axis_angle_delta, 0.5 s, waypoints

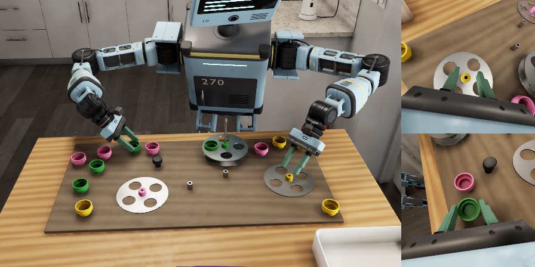R 457 -314 47, -1 67 -74, 100 0 -2, 49. L 556 253 68, 50 -44 -74, -65 -76 1, 40. Base. Camera 1614 87 920, -82 -10 -57, -12 99 -1

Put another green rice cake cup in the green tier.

right position: -0.7 5.1 5.7; rotation: -0.01 0.00 -1.00 7.3; gripper: 4.5
left position: 0.0 0.0 0.0
base: 0.0 0.0 0.0
